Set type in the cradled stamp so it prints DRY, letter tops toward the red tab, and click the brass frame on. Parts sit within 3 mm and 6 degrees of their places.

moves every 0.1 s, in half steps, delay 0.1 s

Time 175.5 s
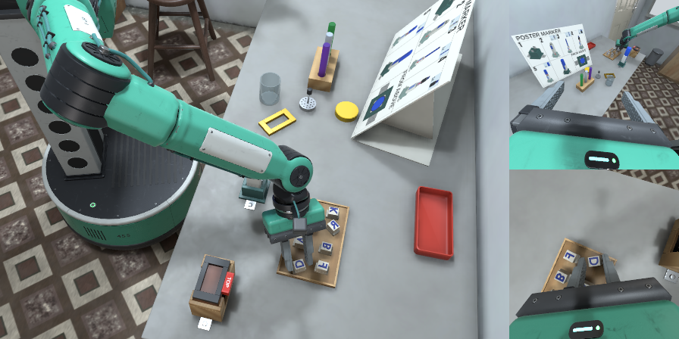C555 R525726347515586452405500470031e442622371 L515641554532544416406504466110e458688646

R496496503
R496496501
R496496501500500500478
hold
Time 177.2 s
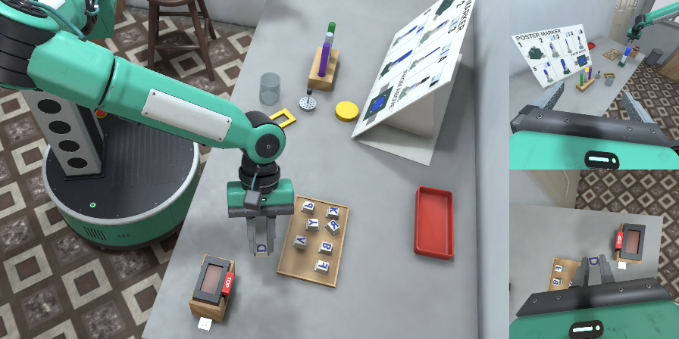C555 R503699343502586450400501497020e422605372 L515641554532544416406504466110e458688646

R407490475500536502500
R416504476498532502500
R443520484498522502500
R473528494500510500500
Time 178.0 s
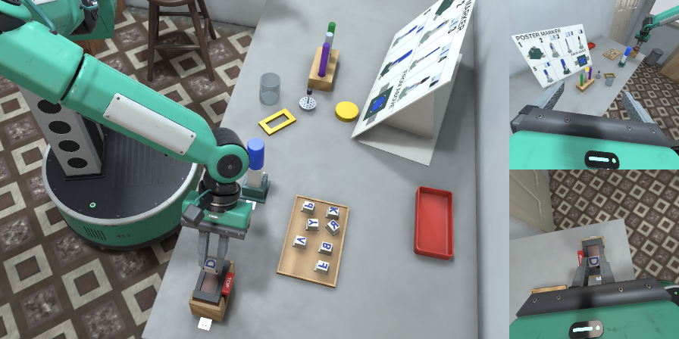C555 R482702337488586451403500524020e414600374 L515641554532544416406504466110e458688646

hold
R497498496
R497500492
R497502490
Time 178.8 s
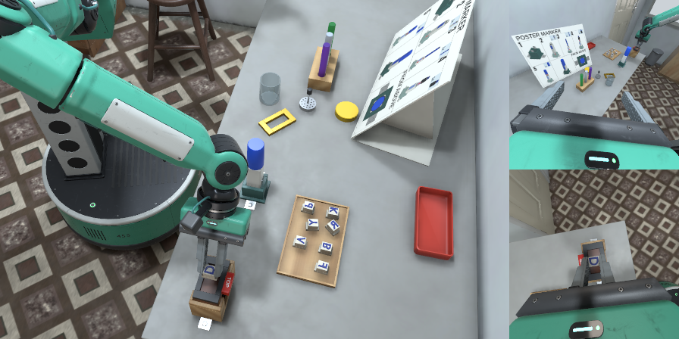C555 R482703334488586451403500524020e414601374 L515641554532544416406504466110e458688646

R497500490
R497500490
R497502492
R495502493
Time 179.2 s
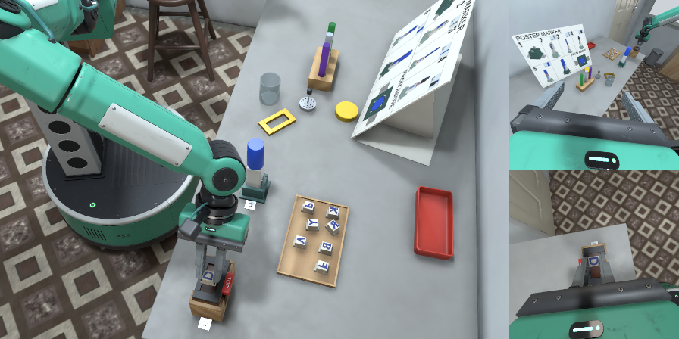C555 R481704332488586451403500523020e413601373 L515641554532544416406504466110e458688646

R495504493
R497504494
R498506498
R498508500
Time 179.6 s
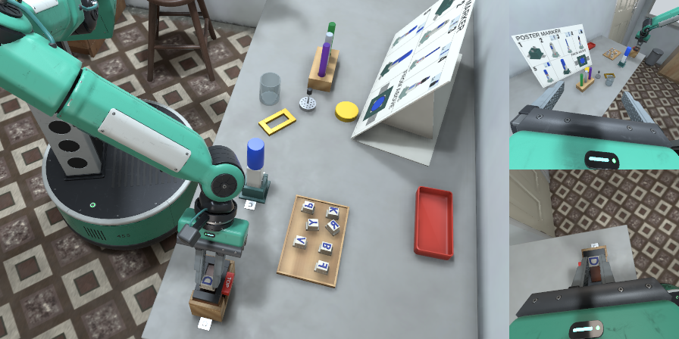C555 R481705330488586451403500523020e413602373 L515641554532544416406504466110e458688646

R498508500
R498508500
R498508500
R496508501
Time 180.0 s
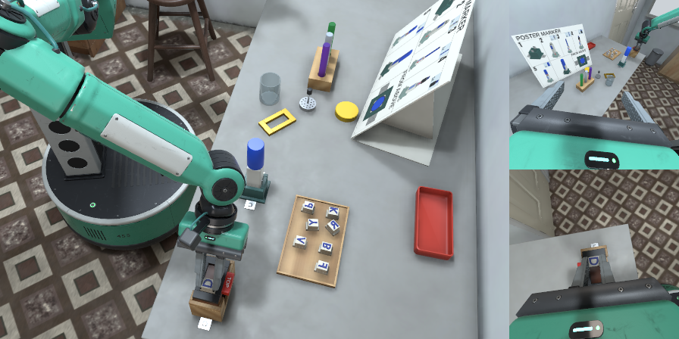C555 R481708330488586451403500523020e414604372 L515641554532544416406504466110e458688646

R496506501
R498504502
R498500502
hold
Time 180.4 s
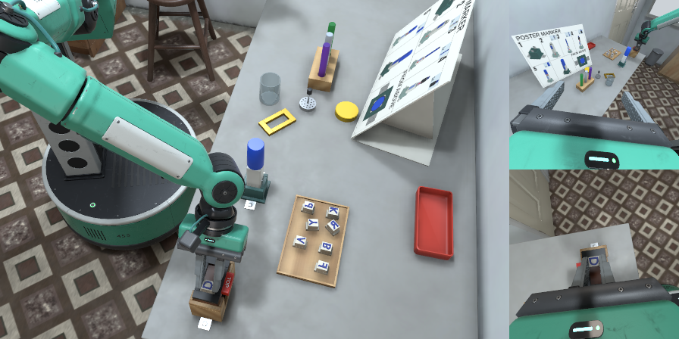C555 R481709330488586451403500523020e415605371 L515641554532544416406504466110e458688646

hold
R498500500500500500516
hold
hold
hold
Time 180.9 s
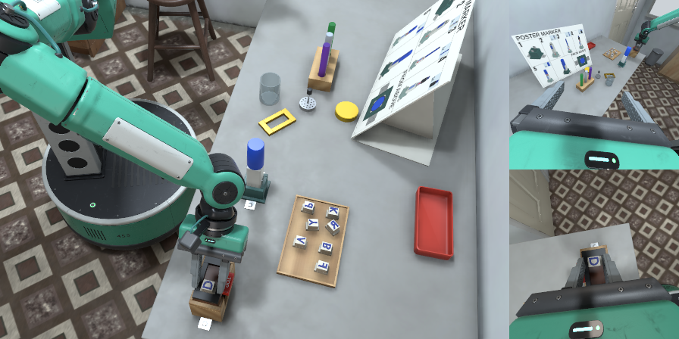C555 R481710330488586451403500523036e415605371 L515641554532544416406504466110e458688646

R498484502
R499464504500498500500
R505450509498490500500
R515444518498478500500
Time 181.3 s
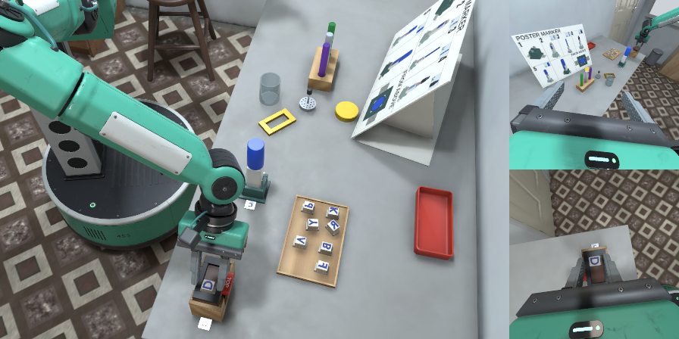C555 R481705330489586451402500521036e414603372 L515641554532544416406504466110e458688646

R522452523498468500500
R526466524496464499500
R526480524496464499500
R528486524496464499500
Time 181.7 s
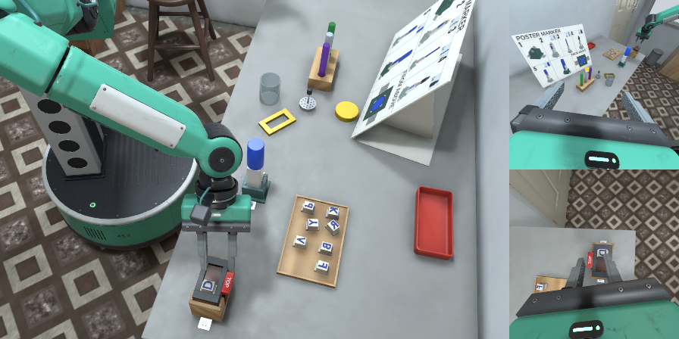C555 R487696335501585447400500497036e410598375 L515641554532544416406504466110e458688646

R528490526496462499500e496494503
R528492526498462498500e496496503
R530494526498464498500
R530498524496464499500
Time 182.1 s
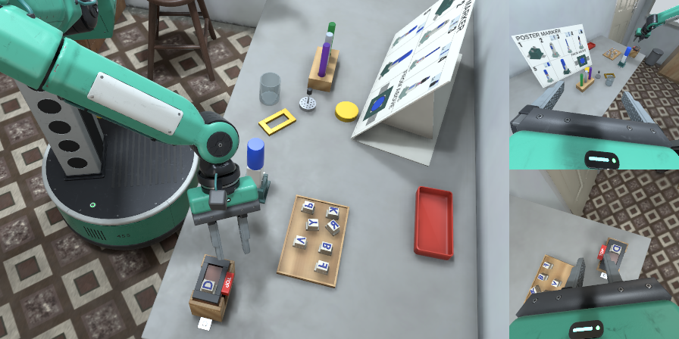C555 R494695340517584448405500470036e408596376 L515641554532544416406504466110e458688646

R530498524496462499500
R530500524497462496500
R530500524497464496500
R530500524497464496500
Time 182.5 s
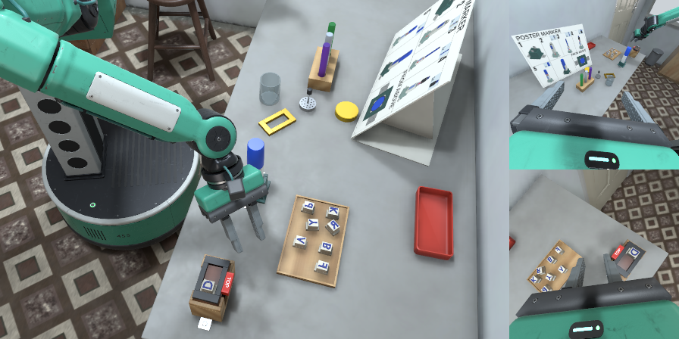C555 R501695345532582452417500444036e406598375 L515641554532544416406504466110e458688646

R530502524497462496500
R530504524497462496500e503510493
R532504524497464496500e507508495
R532504524497464496500
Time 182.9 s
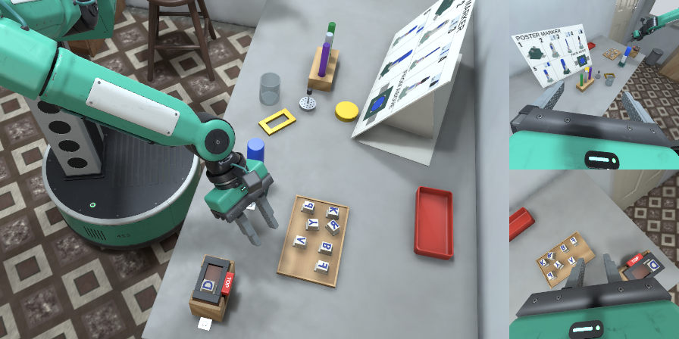C555 R508696350546580462436500423036e405600374 L515641554532544416406504466110e458688646

R532504524499462496500
R530504522499462496500
R530506522499464494500e513512492
R531506522499464494500
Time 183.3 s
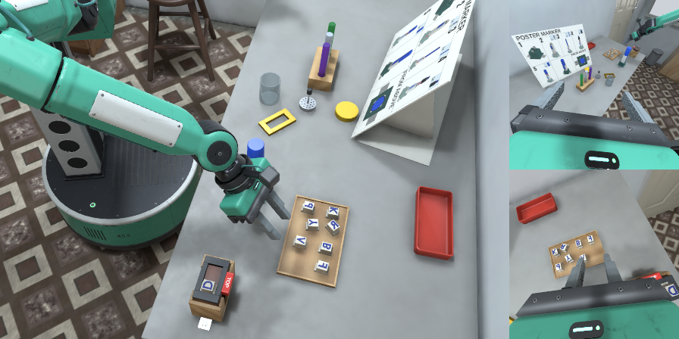C555 R515698355557579475461500408036e406602372 L515641554532544416406504466110e458688646

R531506522499464496500
R531508520499464496500
R531508520499462494500
R529510520499462494500
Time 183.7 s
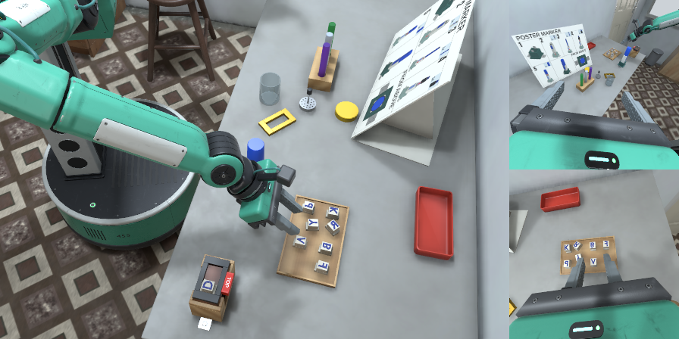C555 R523701359563577492487500401036e407609368 L515641554532544416406504466110e458688646

R529510520499462494500
R531512520499462496500
R531512518499462496500
R531514518499462496500
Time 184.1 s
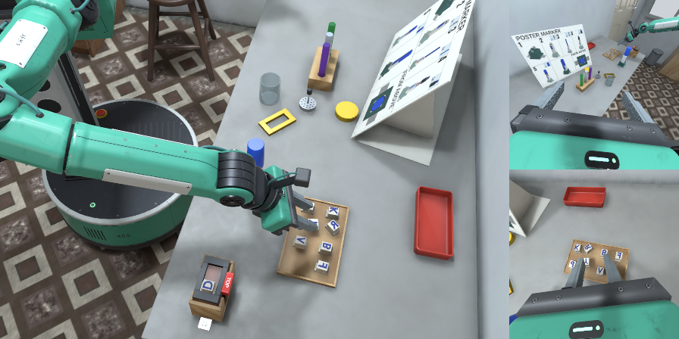C555 R530704363565575511516501401036e405629360 L515641554532544416406504466110e458688646

R531516518499462494500
R531520518501462494500
R529524516501464496500
R528530514501466496500
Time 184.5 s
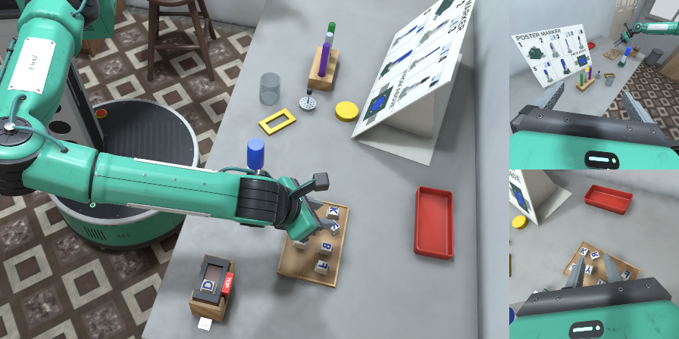C555 R537708367562572530543500410036e411645358 L515641554532544416406504466110e458688646

R522534511499472496500
R513538508500482498500
R505530503500492500500
hold
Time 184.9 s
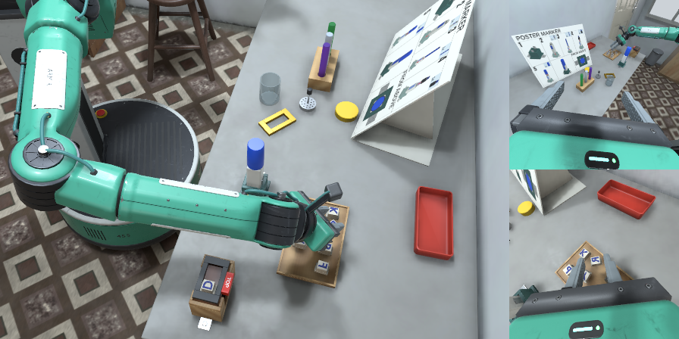C555 R542717369556571542559500419036e420657358 L515641554532544416406504466110e458688646

hold
hold
R498498502
R503508504500498498490
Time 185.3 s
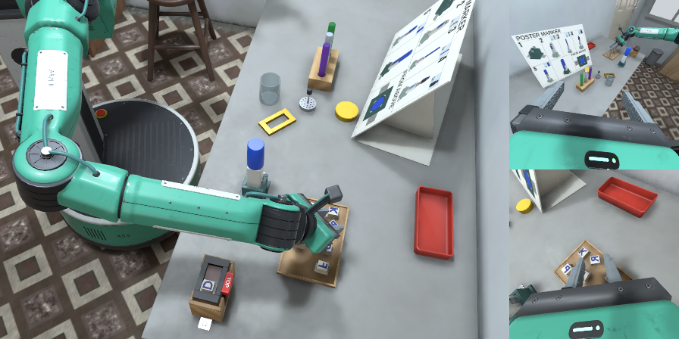C555 R542718369556572542559500419036e420658358 L515641554532544416406504466110e458688646

R508524511
R510534511500498500500
R507536509
R503524506
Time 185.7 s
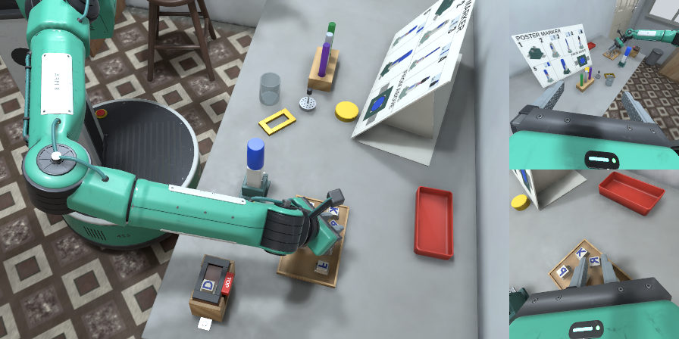C555 R544724370556571543561500420026e423661359 L515641554532544416406504466110e458688646

R498510502
hold
hold
hold
R498496502500500500483
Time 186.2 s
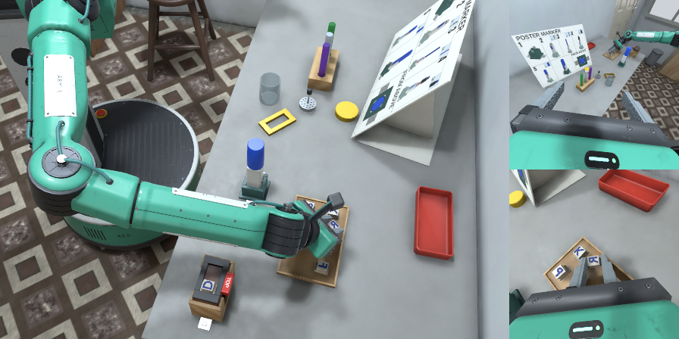C555 R544726371556571543561500420026e424663359 L515641554532544416406504466110e458688646

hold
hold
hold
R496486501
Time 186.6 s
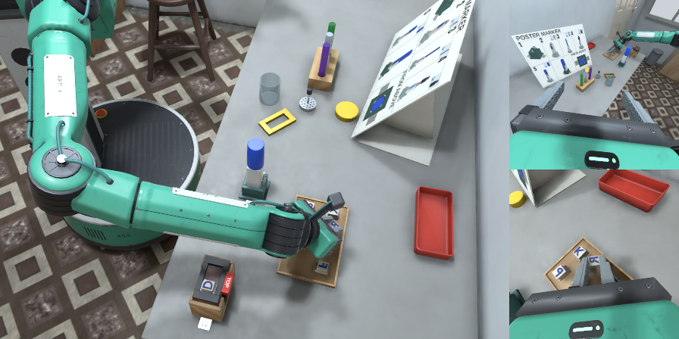C555 R544726371556571543561500420020e424663359 L515641554532544416406504466110e458688646

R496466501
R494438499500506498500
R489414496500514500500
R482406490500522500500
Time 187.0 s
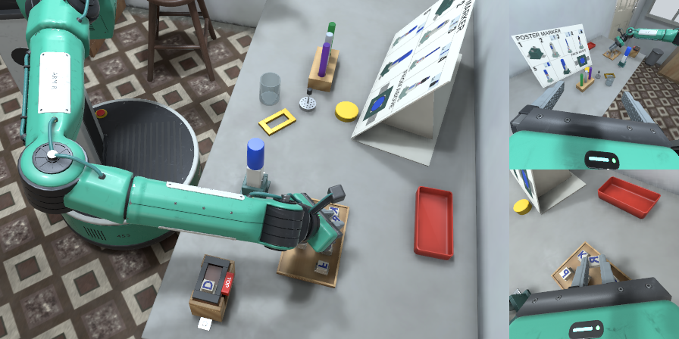C555 R544717370558571540558500418021e422660359 L515641554532544416406504466110e458688646

R476416485500530500500
R473430482500536500500
R473440480500536500500
R473450480500536500500
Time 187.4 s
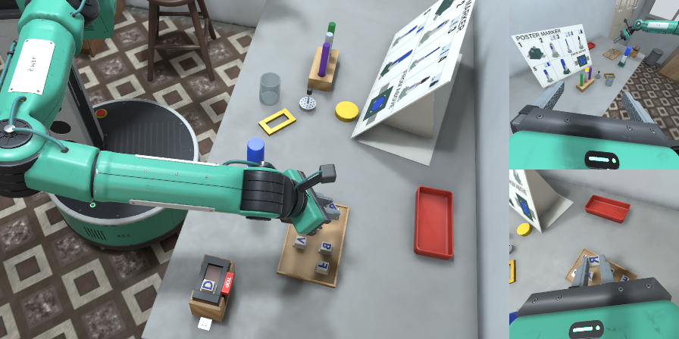C555 R539700366565571526537500407020e412646358 L514641554532544416406504466110e458688646

R471456480500538500500
R469462480500538500500
R469464480500538500500e478432517
R469466482500538500500e485432520
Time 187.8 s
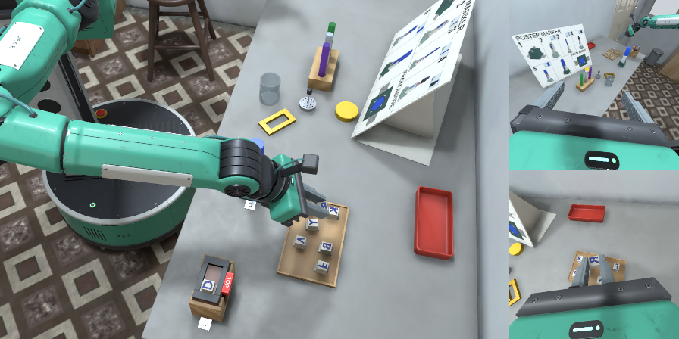C555 R533691361570571506509500400020e404631360 L515641554532544416406504466110e458688646

R469470482500538502500e492422527
R469472482502536502500e498424531
R467474483500536500500e499430533
R467474481500538500500e498444529
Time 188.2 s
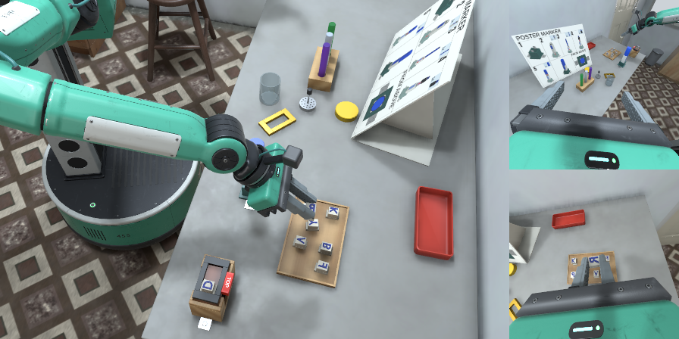C555 R526685357569571486480500402020e401614366 L515641554532544416406504466110e458688646

R465476481500540500500e497460521
R465478481500538500500e494474515
R465480481500538500500e496482511
R465482481500538500500e497486508
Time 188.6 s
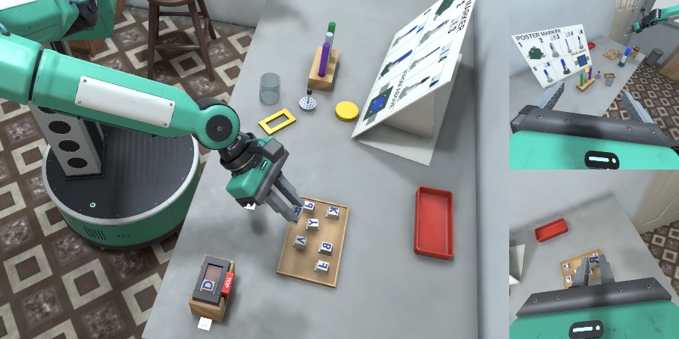C555 R519680352562571467453500412020e400604371 L515641554532544416406504466110e458688646

R463482483500538500500e499486508
R463484483500538502500e503486510
R463486483500538502500e507488509
R463488483500538500500e509488509
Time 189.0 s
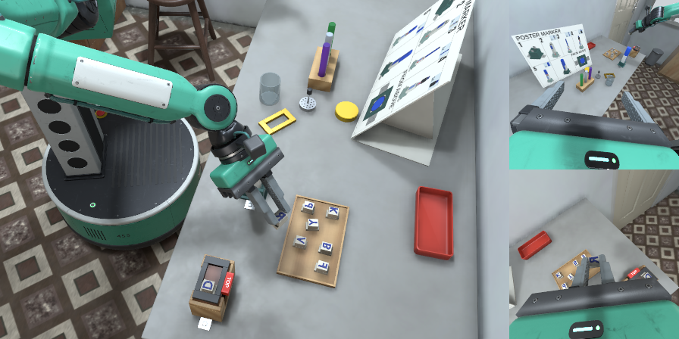C555 R511677348550571451430500429020e398600373 L515641554532544416406504466110e458688646

R461488485500538500500
R461490485500538500500
R461494485500538500500
R462496487500538502500
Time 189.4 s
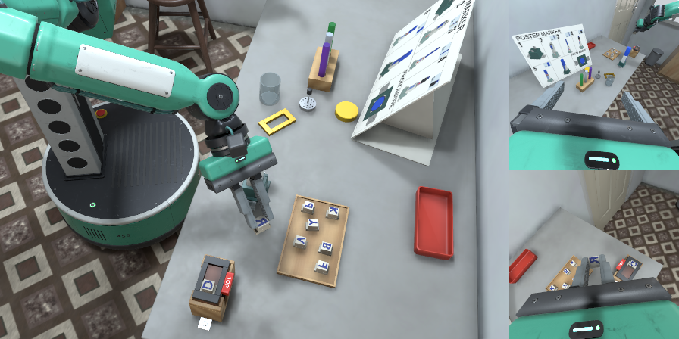C555 R504675344534571439412501452020e399598375 L515641554532544416406504466110e458688646

R462498487498538502500
R460500488498538500500
R460506488500538500500
R460510488500538500500
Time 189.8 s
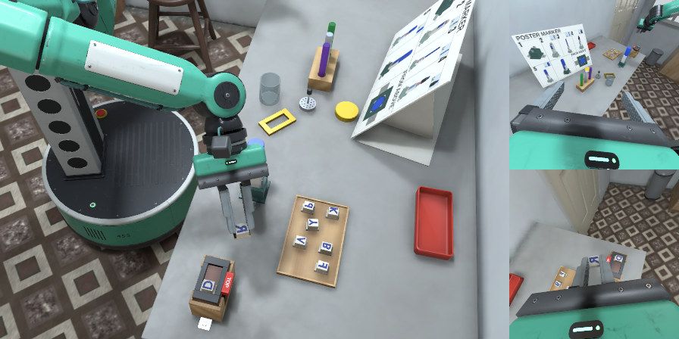C555 R495676341515571431402500479020e403596377 L515641554532544416406504466110e458688646

R460516488500538502500e531498502
R460528490500538502500
R460546492500538500500
R465566493500532500500
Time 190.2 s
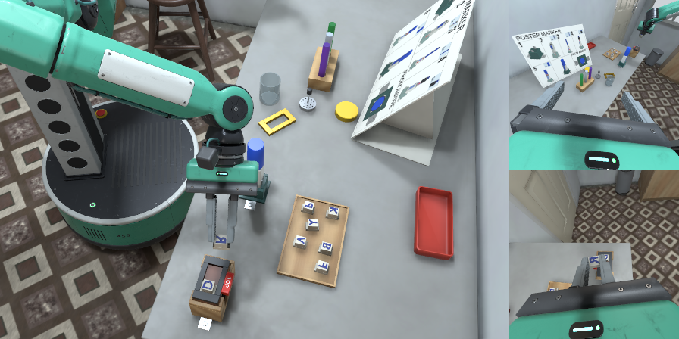C555 R487681339494571430400500508020e408596377 L515641554532544416406504466110e458688646

R475584496500522500500
R484582498500514500500
R492564501
R496538503
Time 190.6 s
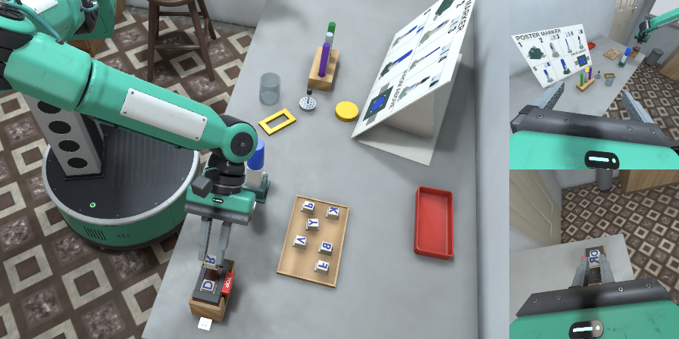C555 R483699337483571432403500524020e415604372 L515641554532544416406504466110e458688646

R496514503
hold
hold
hold
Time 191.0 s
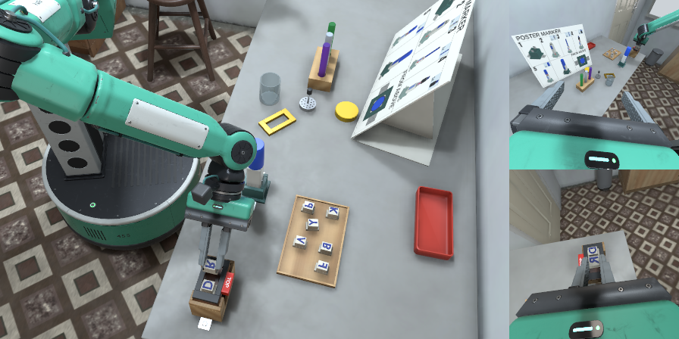C555 R482702338484571432403500523020e416607370 L515641554532544416406504466110e458688646

R500498498
R499500496500502500500
R499502494
R497502492498504500500
R497502494
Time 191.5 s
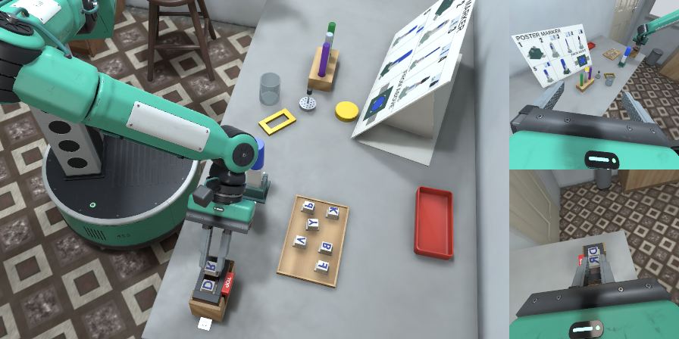C555 R483703336483572432403500524020e417608370 L515641554532544416406504466110e458688646

R497504496
R497506496
R498506498
R498508500
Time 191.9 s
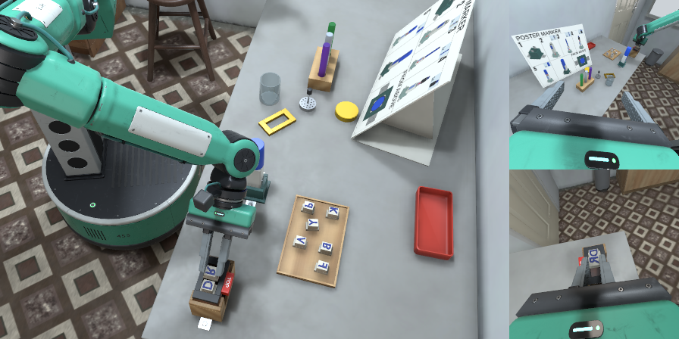C555 R483705335482571432403500526020e418610369 L515641554532544416406504466110e458688646

R498508500
R498506500
R498506500
R498506500
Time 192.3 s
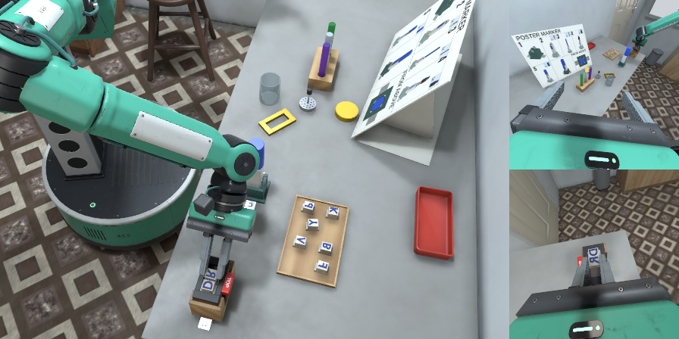C555 R482707335482571432403500526020e418611368 L515641554532544416406504466110e458688646

R498506500
R496504501
hold
hold
